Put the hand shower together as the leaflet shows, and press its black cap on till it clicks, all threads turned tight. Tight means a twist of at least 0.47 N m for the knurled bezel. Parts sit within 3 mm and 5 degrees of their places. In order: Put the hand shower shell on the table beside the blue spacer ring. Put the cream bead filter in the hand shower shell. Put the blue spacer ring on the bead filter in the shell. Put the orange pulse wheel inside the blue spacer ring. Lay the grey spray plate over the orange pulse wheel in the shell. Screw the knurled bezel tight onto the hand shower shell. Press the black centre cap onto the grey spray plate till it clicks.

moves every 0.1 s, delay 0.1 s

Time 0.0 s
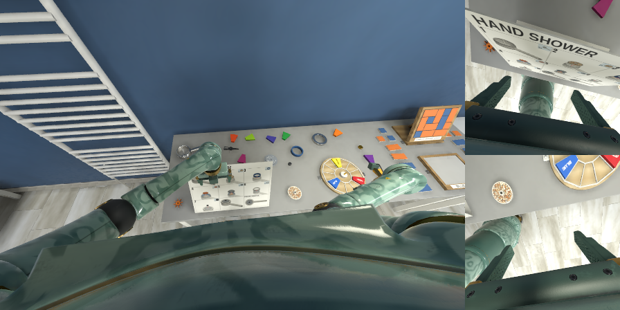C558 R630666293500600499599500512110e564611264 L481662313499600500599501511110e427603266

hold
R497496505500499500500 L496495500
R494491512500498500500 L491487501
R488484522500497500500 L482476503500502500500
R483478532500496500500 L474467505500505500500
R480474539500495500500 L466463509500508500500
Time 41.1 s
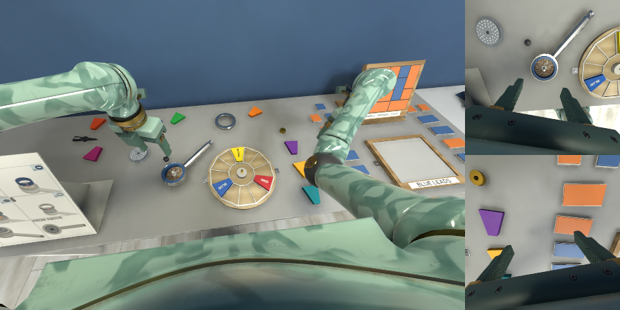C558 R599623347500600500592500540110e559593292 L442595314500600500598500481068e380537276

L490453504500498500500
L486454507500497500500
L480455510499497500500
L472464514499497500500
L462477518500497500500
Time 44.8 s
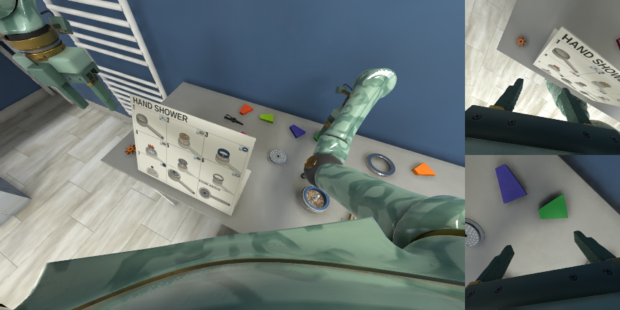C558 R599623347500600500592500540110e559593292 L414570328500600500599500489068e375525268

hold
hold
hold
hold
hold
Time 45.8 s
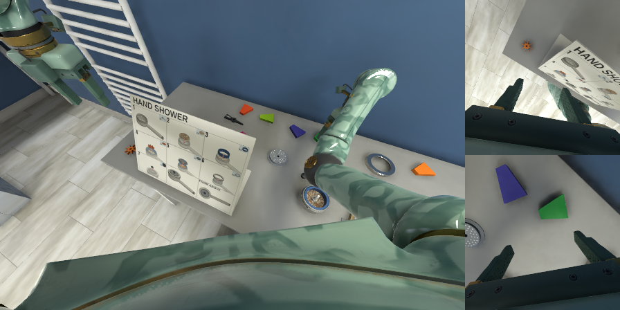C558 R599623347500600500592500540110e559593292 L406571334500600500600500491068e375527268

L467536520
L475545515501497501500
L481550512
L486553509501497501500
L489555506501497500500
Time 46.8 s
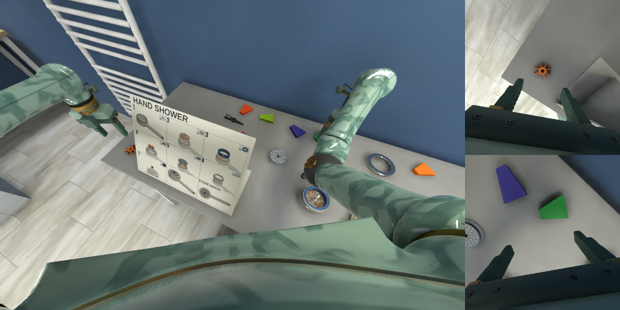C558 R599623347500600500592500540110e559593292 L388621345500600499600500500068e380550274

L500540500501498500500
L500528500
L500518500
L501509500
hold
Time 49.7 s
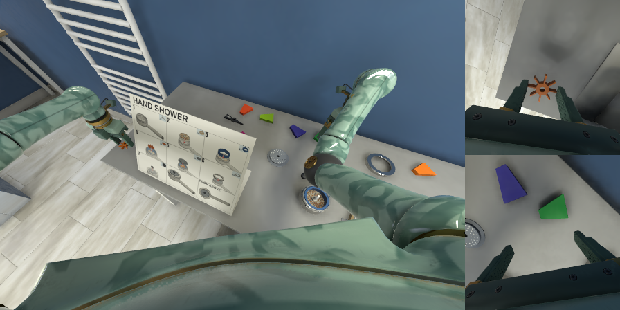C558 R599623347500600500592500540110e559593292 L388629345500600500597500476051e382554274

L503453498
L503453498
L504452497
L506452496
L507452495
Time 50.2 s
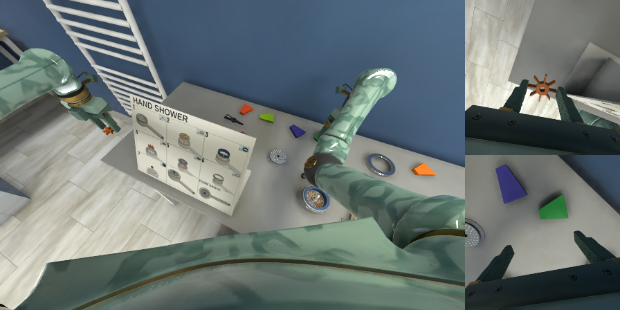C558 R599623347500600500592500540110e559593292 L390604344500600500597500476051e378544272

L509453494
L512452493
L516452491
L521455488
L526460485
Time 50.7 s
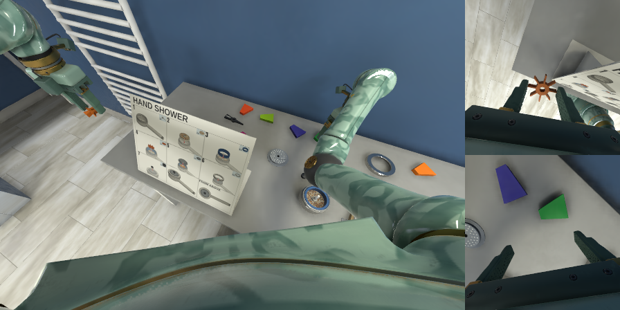C558 R599623347500600500592500540110e559593292 L396579340500600500597500476051e376532270

L529470483
L530480483
L524491486
L516497491
L508499496
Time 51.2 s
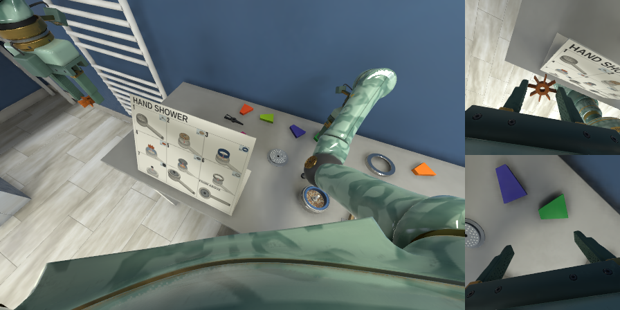C558 R599623347500600500592500540110e559593292 L408568333500600500597500476051e376526269

hold
hold
hold
B499499499
B497495495
B495489489
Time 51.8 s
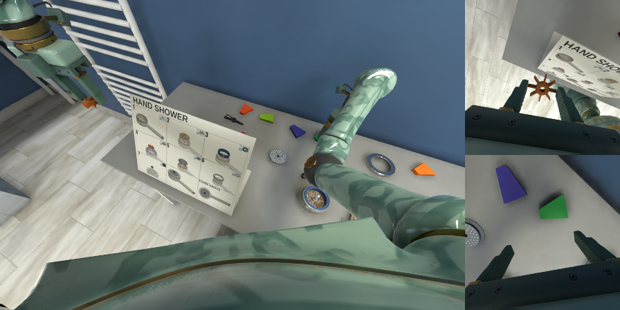C558 R599623347500600500592500540110e560593292 L410568332500600500597500476051e376526269

B492482483
B488476478
L502499499 B485471473
B483467469
B481463464
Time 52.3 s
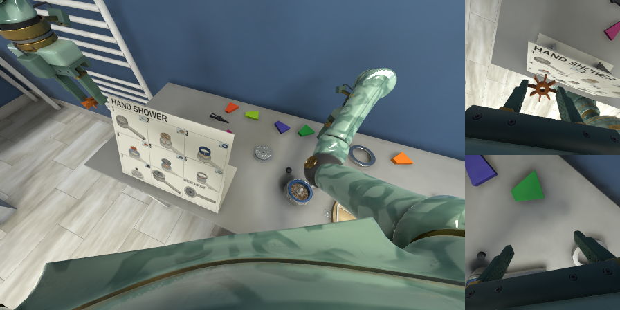C558 R599623347500600500592500540110e562593291 L410568332500600500597500476051e379526270

B478459460
B476456457
B475453456
B475452454
B474451453
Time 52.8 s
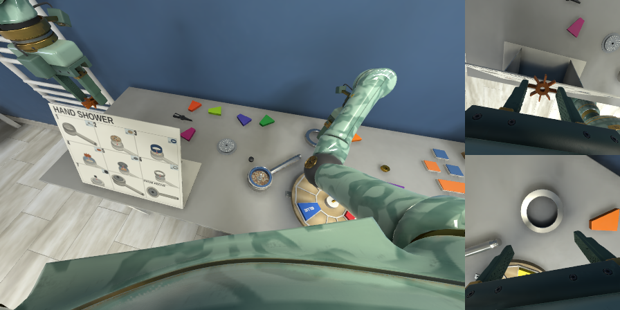C558 R599623347500600500592500540110e559593292 L410568332500600500597500476051e376526269

B474451453
B474452453
B475453455
B477456457
B478458460
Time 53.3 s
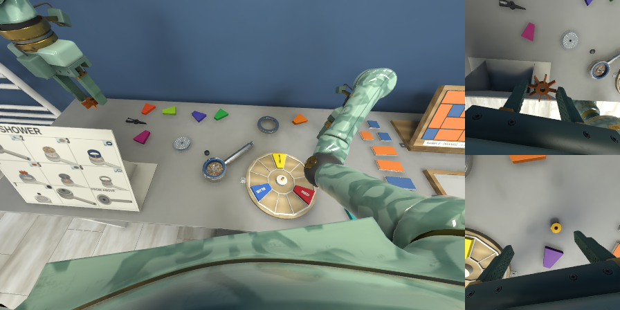C558 R599623347500600500592500540110e563593290 L410568332500600500597500476051e379526270

B480462463
B482465467
B485470472
B488476477
B491482482
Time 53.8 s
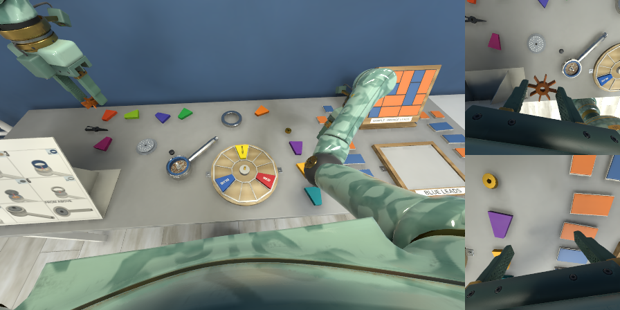C558 R599623347500600500592500540110e561593291 L410568332500600500597500476051e377526270

B494487488
B496493494
hold
hold
hold
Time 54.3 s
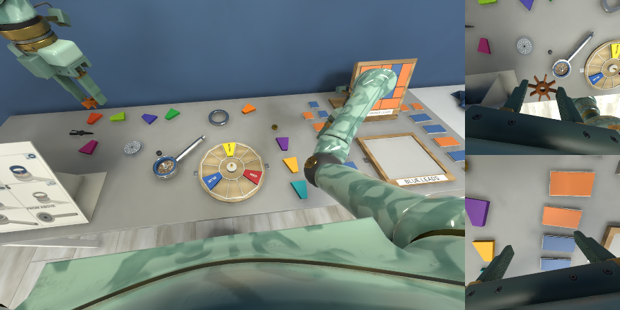C558 R599623347500600500592500540110e559593292 L410568332500600500597500476051e376526269

hold
hold
hold
hold
L508500495
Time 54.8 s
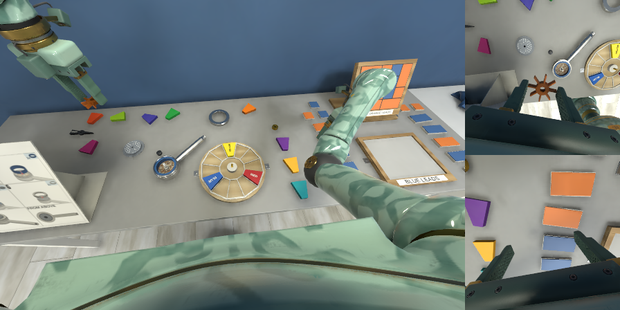C558 R599623347500600500592500540110e559593292 L410568332500600500597500476051e376526269

L519499490
L531499484
L539501481
L540510481
L535521483500501500500
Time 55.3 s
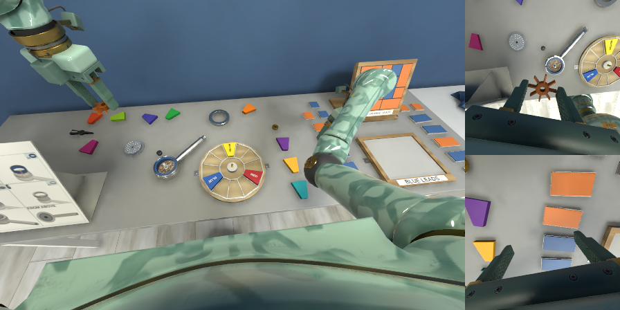C558 R599623347500600500592500540110e559593292 L421568326500600500597500476051e377525270

L524535488
L514546492
L507551496
L504552497
L503552498
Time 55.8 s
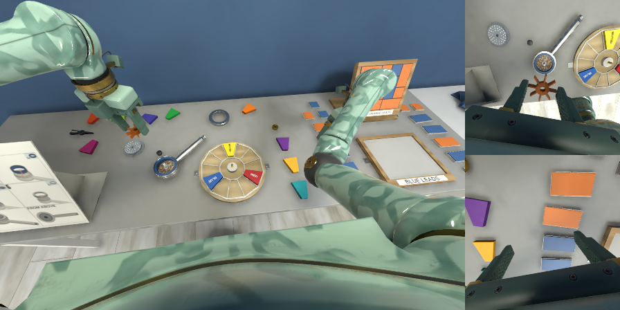C558 R599623347500600500592500540110e559593292 L433587321500600500597500475051e378533273

L503552499
L502551499500501500500
L501550499
L500544500
L500536500
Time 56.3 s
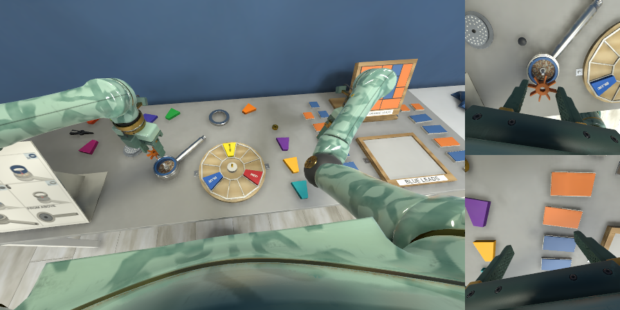C558 R599623347500600500592500540110e559593292 L434614320500600499597500474051e380548274

L500525500
L500516499
L500507500
hold
L500499500
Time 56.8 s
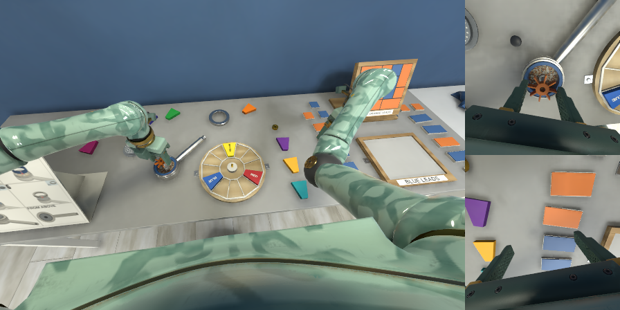C558 R599623347500600500592500540110e559593292 L434627320500600500597500474051e381555274

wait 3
L501501499
L501503499
L501507499
L500511499
L500514500
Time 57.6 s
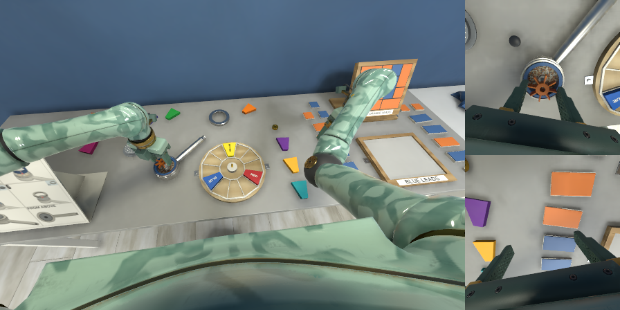C558 R599623347500600500592500540110e559593292 L434629320500600500597500474051e382556274

L500514500
L500510500
L500506499
L501503499
hold
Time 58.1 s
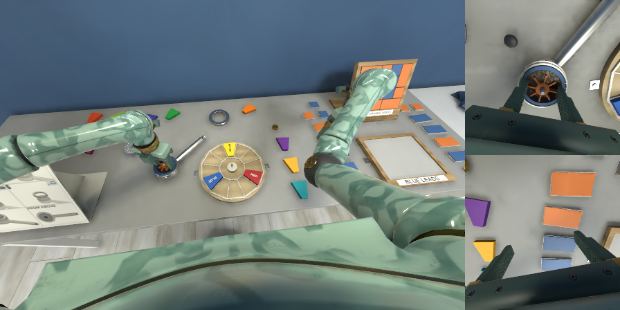C558 R599623347500600500592500540110e559593292 L434635320500600500597500474051e383559274

hold
L500499500
L500499500500500500507
hold
hold
hold
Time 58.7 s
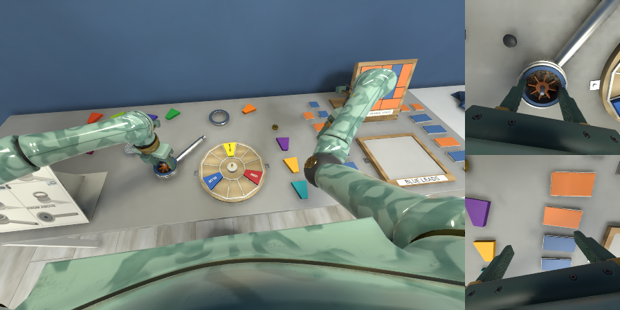C558 R599623347500600500592500540110e559593292 L435635320500600500597500474058e383559274

L500498500
L499489500
L496479501
L484475509
L470478518500500499530
L458488525
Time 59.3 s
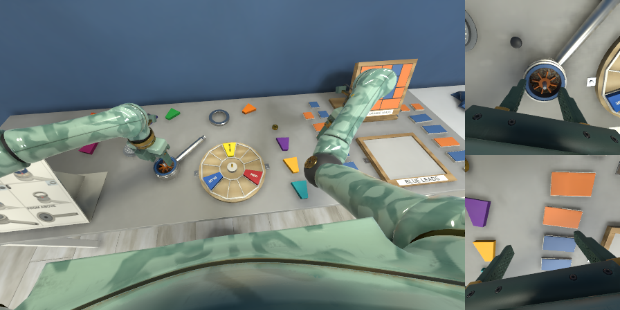C558 R599623347500600500592500540110e559593292 L432628322500600500597500474058e381555273

L453497528
L452502530
L451504530501500501500
L451509530
L453513529
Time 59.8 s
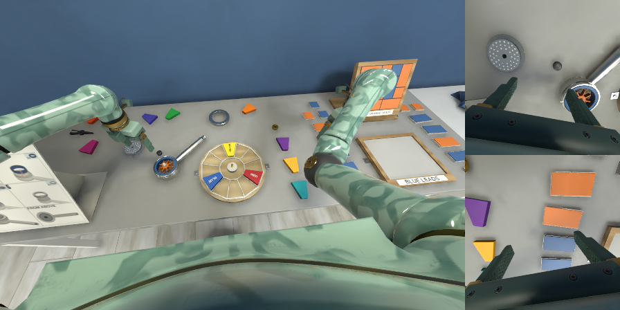C558 R599623347500600500592500540110e559593292 L408626336501600499597499474088e380554272

L461519524
L471524518501500500500
L483523511
L493517504
L498509501
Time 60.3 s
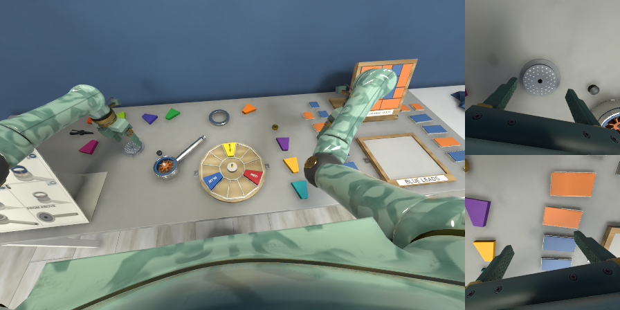C558 R599623347500600500592500540110e559593292 L391635347502600500596498474088e388559278

hold
hold
hold
L501506499500500501500
L500513498
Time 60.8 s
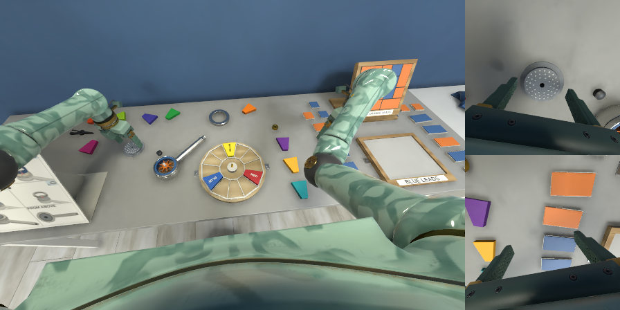C558 R599623347500600500592500540110e559593292 L390639348500600500596500474088e389561279

L500515498
L499512499
L500507500
L500504500
hold
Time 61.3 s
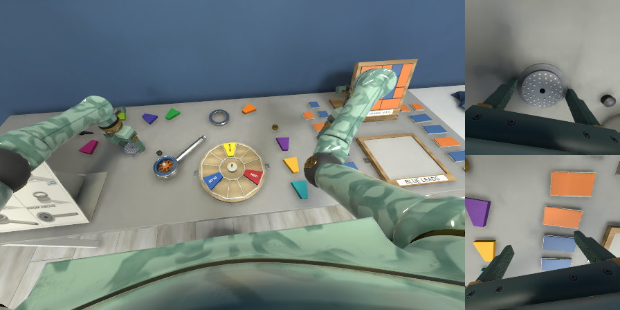C558 R599623347500600500592500540110e559593292 L390644347500600500596500474088e391564279

hold
hold
L501500499500500500481
hold
hold
hold
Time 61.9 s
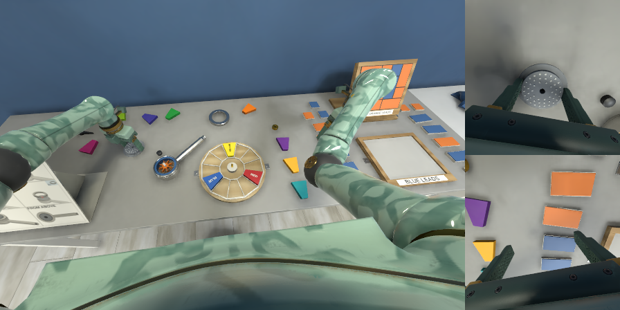C558 R599623347500600500592500540110e559593292 L390644347500600500596500474071e391564279

hold
L499500500500500500497
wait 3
L500489499
L502477499
L508465496
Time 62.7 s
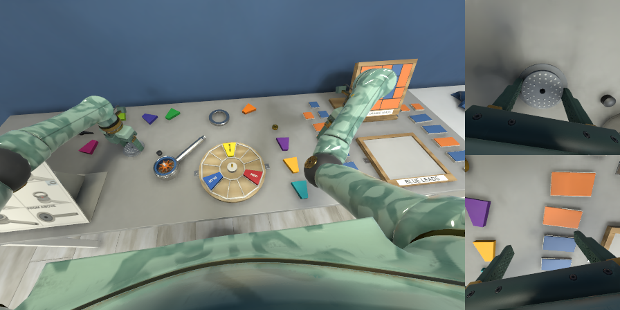C558 R599623347500600500592500540110e559593292 L390643347500600500596500474071e390563279

L516462491
L529468484
L541480478
L549490474
L552495473e496495498
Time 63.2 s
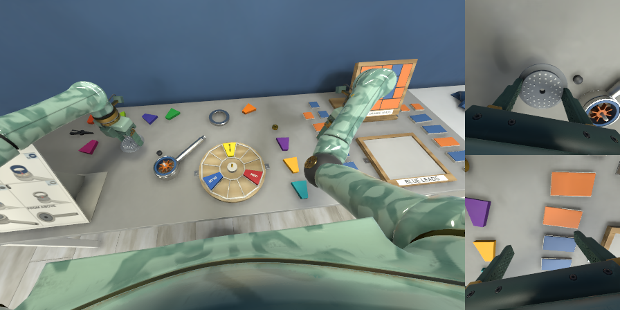C558 R599623347500600500592500540110e559593292 L404627340499600501597501474071e381556272

L553498473
L553500473
L548501475
L541502479
L530503485
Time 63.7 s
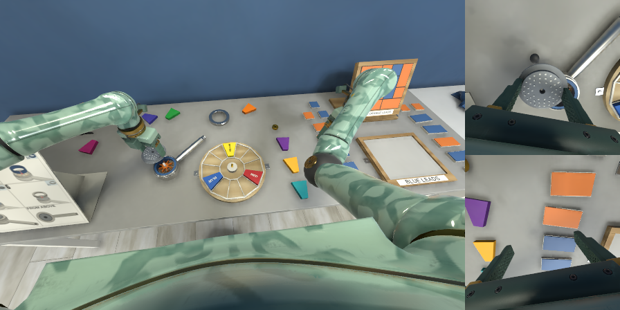C558 R599622347500600500592500540110e559593292 L429626327499600501597501474071e382555275

L517504491
L508503496
hold
L500500499
hold
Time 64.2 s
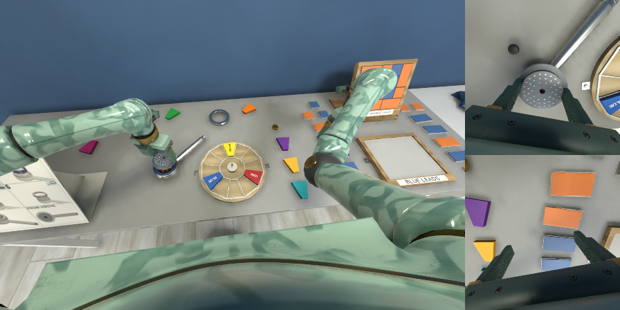C558 R599622347500600500592500540110e559593292 L436628324500600501596500474071e384556276

hold
hold
L498500493
L496501487
L497505489
L499510495
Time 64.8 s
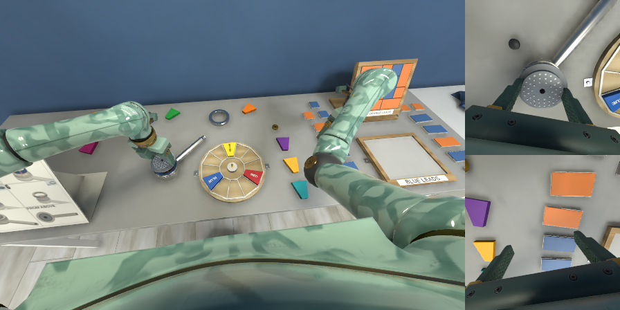C558 R599622347500600500592500540110e559593292 L435628321500600501597500474071e382556274

L500512499
L500510500
L500507500
L500505500
hold
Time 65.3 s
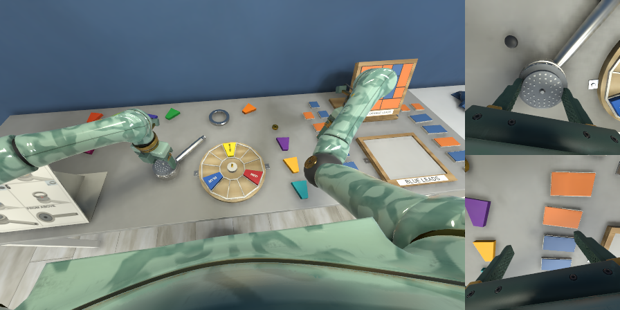C558 R599622347500600500592500540110e559593292 L435634320500600500597500474071e383559273

hold
hold
L500500499500500500511
hold
hold
hold
